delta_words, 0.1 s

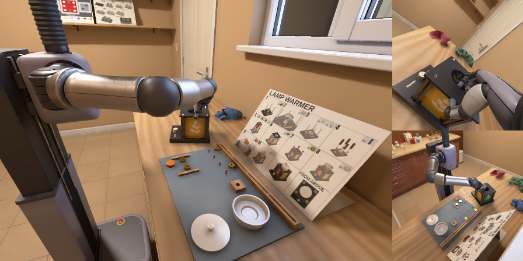R 2 323 758, -16 98 10, -2 -10 99, 19, tips 14 17 91, 14 59 92, 5 37 53, -8 28 54. Base. Camera 458, 1 47 88, 100 -2 0

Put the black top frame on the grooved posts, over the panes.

R down 5 away 1 tipaway 0 open 3t499497500i499502500m500500500r500500499 B500500500
